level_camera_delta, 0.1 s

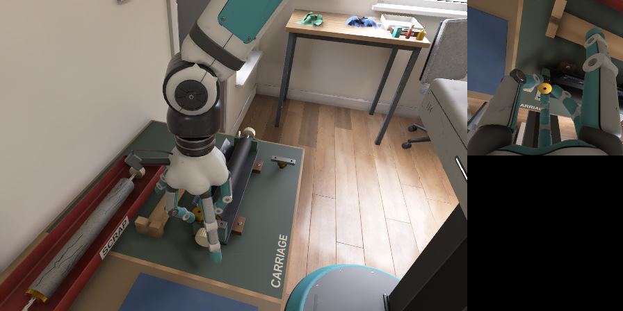R -46 413 359, 1 100 0, 78 0 62, 20, tips 0 -18 145, 95 -30 143, 11 15 146, -11 15 146, -96 -31 142. Base. Camera 495, 3 61 79, 100 -4 0

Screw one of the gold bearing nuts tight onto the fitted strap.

R500499500501540500501t500499500i500500500m500501500r500501500l500500500 B500500500
